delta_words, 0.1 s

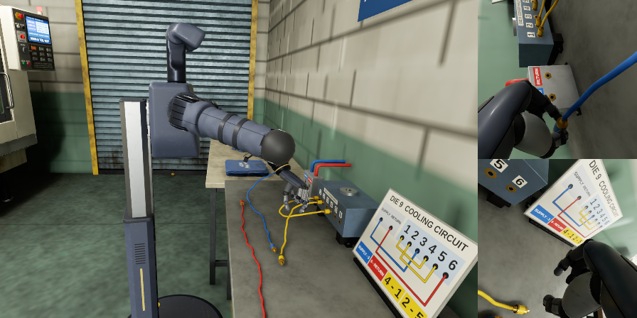R 214 440 947, -12 93 -34, 92 -3 -39, 19, tips 15 23 124, 15 71 125, 6 43 75, -10 40 66, -22 39 60. L 252 492 1548, 63 72 31, -45 1 89, 4, tips 14 -34 123, 16 -60 125, 7 -45 62, -10 -43 56, -22 -42 51. Base. Camera 1459, 1 27 96, 100 -3 0

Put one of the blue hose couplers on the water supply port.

R left 13 down 1 near 19 tipnear 6 ccw 4 tipleft 2 open 1t500500500i500500500m500500500r500500500l500500500 L right 24 up 4 near 31 cw 9 tipleft 1 close 4t505476490i505525488m500500500r500500500l500500500 B500500500
